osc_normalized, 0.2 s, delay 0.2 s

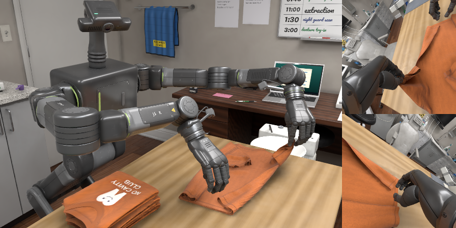R 545 -70 61, 2 0 -100, 98 -20 2, 17, tips 16 33 123, 21 65 125, 4 65 125, -12 66 121, -28 68 109. L 677 224 106, 0 0 -100, -58 82 0, 0, tips 13 -41 123, 22 -48 125, 2 -48 125, -12 -47 122, -28 -49 109. Base. Camera 882 -752 543, -54 77 -34, 82 57 -2

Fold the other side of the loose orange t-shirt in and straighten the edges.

[0.028, 0.019, -0.064, -0.002, -0.008, -0.043, 0.54, 0.000, 0.000, 0.000, 0.000, 0.000, 0.000, 0.000, 0.000, 0.000, 0.000, 0.000, 0.000, 0.000, 0.000, 0.000, 0.000, 0.000, 0.000, 0.000, 0.000, 0.000, 1.00, 0.000, 0.000, 0.000, 0.000, 0.000, 0.000, 0.000, 0.000, 0.000, 0.000, 0.000, 0.000, 0.000, 0.000, 0.000, 0.000, 0.000, 0.000]
